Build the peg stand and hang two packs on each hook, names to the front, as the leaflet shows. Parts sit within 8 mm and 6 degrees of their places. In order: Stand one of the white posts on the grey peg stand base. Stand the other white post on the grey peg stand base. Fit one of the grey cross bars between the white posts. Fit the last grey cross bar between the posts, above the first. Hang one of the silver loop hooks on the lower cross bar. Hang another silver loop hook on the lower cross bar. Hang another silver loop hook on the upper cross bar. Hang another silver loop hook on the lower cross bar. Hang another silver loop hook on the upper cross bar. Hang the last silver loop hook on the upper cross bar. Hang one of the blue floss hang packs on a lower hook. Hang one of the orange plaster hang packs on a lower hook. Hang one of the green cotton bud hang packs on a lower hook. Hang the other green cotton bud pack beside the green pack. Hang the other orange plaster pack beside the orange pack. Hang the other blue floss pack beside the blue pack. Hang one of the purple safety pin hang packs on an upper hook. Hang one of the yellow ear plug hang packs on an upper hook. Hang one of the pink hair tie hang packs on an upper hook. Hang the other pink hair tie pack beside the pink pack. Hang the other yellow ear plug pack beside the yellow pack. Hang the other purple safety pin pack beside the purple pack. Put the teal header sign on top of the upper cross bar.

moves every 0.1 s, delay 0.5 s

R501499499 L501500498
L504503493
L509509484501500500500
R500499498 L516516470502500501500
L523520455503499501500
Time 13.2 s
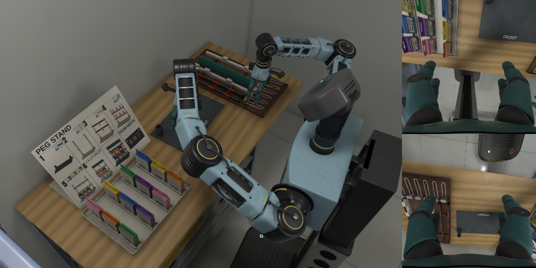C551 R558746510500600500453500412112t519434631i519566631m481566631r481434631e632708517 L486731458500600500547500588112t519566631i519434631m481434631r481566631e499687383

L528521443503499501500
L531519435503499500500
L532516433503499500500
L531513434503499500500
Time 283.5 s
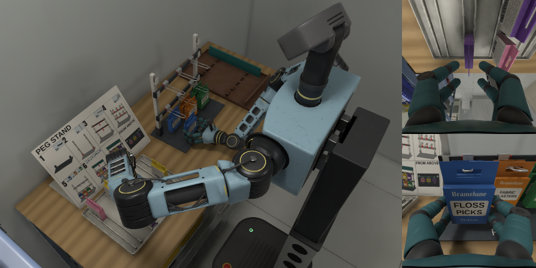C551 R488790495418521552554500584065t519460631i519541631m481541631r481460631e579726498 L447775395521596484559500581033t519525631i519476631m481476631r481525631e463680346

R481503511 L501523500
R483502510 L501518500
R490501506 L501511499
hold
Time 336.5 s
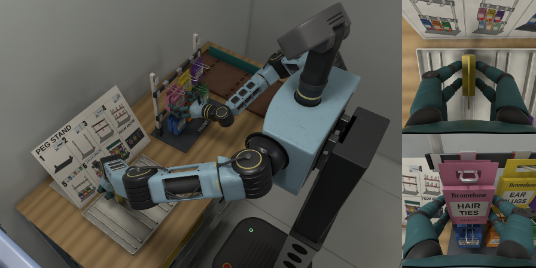C551 R476757502419521554555500583075t519454631i519546631m481546631r481455631e579713511 L414791419479597515559500581019t519517632i519482632m481483632r481518632e463691362

R506499497
R515499491
R527500484
R537501479500498499500e519501505
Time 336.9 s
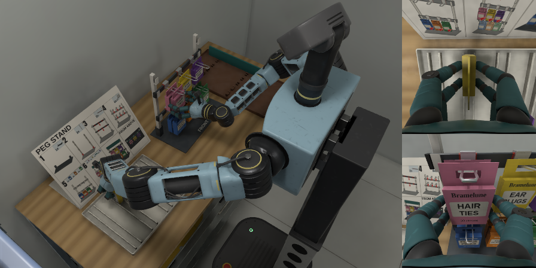C551 R476757502419521554555500583075t519454631i519546631m481546631r481454631e579713511 L414791419479597515559500581017t519517631i519483631m481483631r481517631e463691363

R546505473500492499500e527497509
R552511468500483498500e536491513
R549518462500472498500e539486514 L501493499
R539525457500463498500e534484513 L501484499
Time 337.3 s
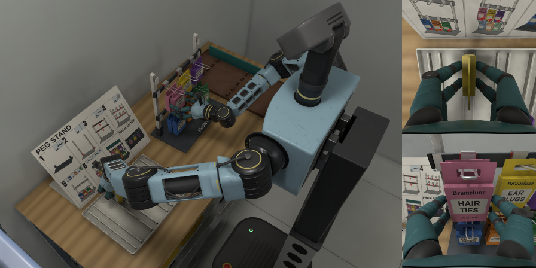C551 R480757500419522554555500583075t519454631i519546631m481546631r481454631e581713512 L413791419479597515559500581017t519517631i519483631m481484631r481517631e463691362

R523530454499457499500e520486509 L501470499
R505533454499455501500e501493504 L501458499
R492531460499460502500e486499500 L501445500
R486527468500469501500e478503497 L501433500
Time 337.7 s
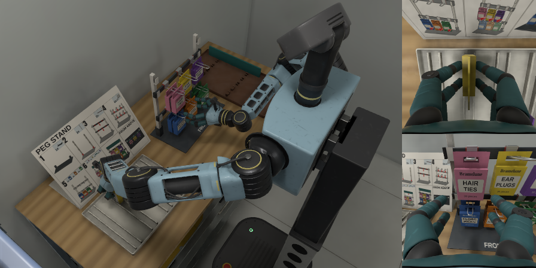C551 R495760490412523540541499591076t519454631i519546631m481546631r481454631e592711515 L414791419479597515559500581017t519517631i519483631m481484631r481517631e463691362

R487518479500479500500 L510430506500503499500
R491509489 L525433515499507498500
L542446526498512497500e500474498
L555462535497517497500e499480509
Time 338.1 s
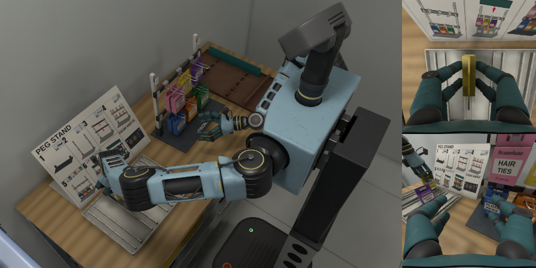C551 R498769474402522496496500600076t519454631i519546631m481546631r481454631e595708517 L414779419478596515559500581017t519517631i519483631m481484631r481517631e461684357

R501500500 L563478541497519496500e498487520
L567490544498521497500e498492525
L568499544499521497500
L568506544500521498500
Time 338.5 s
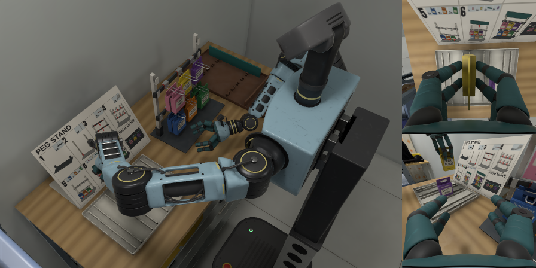C551 R495774468405521479478500598076t519454631i519546631m481546631r481454631e590709516 L417759422480597516563500578017t519517631i519483631m481484631r481517631e461676351

L568512543500520498500
L568516543501520499500
L567519543502520500500
L565522541503519501500e508512546
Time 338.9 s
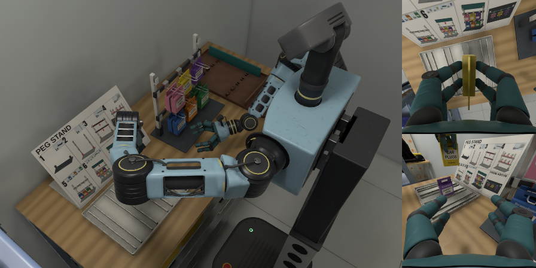C551 R495774468405522478478500597076t519454631i519546631m481546631r481454631e589709516 L440752437487598517580500561017t519517631i519483631m481484631r481517631e461670358

L558521536504517502500
L547518529504514502500
L532513519503510501500
L517507510
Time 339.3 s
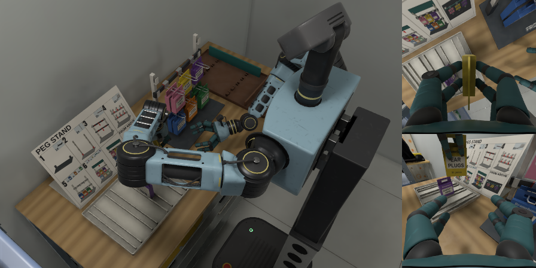C551 R495774468405522478478500597076t519454631i519546631m481546631r481454631e589709516 L459756450491598519590499544017t519517631i519483631m481484631r481517631e461671367

hold
hold
hold
L501499498
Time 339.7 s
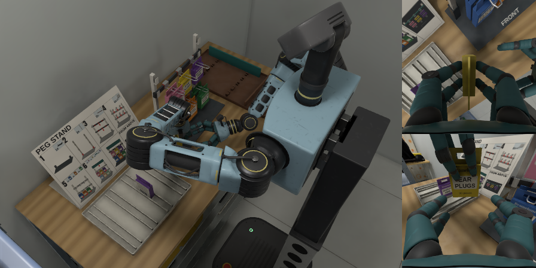C551 R495774468405522478478500597076t519454631i519546631m481546631r481454631e589709516 L479763463494597524597500525017t519517631i519483631m481484631r481517631e464676383

hold
hold
R500499498
hold
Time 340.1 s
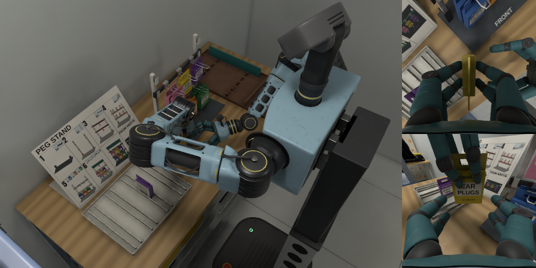C551 R495774468405522478478500597076t519454631i519546631m481546631r481454631e589709516 L480764464494597525597500523017t519517631i519483631m481484631r481517631e465676385

hold
hold
hold
R491498496t500498500i500502500m500502500r500498500
R481497494500500501500
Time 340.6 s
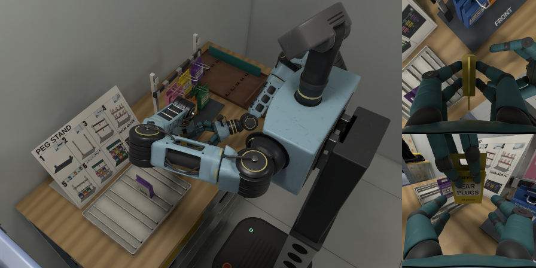C551 R495774468405522478478500597076t519454631i519546631m481546631r481454631e589709516 L480764464494597525597500523017t519517631i519483631m481484631r481517631e464676384

R473496492
R471496491
R473497492
R477499493
R485499496
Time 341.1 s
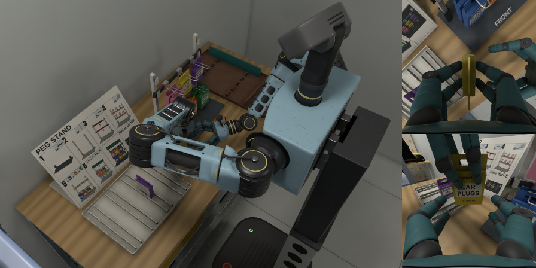C551 R493774468405522478478500597077t519453631i519547631m481547631r481453631e589709516 L481764464494597525597500523017t519517631i519483631m481484631r481517631e464676384

hold
hold
hold
R501499499
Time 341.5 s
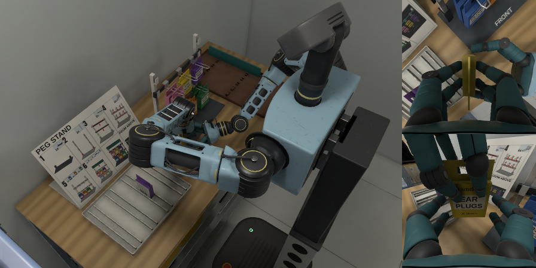C551 R484773465405521478477500597079t519452631i519548631m481548631r481453631e583712513 L480764464494597525597500523017t519517631i519483631m481484631r481517631e464676384

hold
Rt500505500i500494500m500496500r500504500
hold
Rt500505500r500504500
Rt500505500i500495500m500496500r500504500
Rt500505500i500495500m500496500r500504500
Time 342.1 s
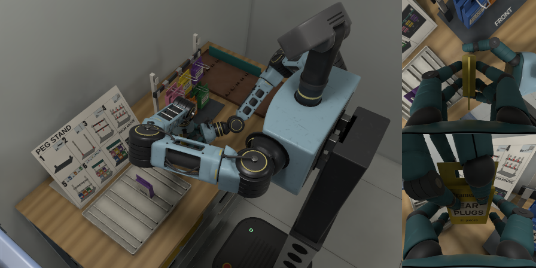C551 R481773465405521478478500597079t519452631i519548631m481548631r481452631e580712512 L480764464494597525597500523017t519517631i519483631m481484631r481517631e464676384

Rt500499500i500499500m500496500r500504500
Rt500499500m500496500r500505500
Rt500502500i500496500m500498500r500503500
Rt500507500i500491500m500492500r500508500
Rt500509499i500488499m500489499r500511499
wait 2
Rt500507500
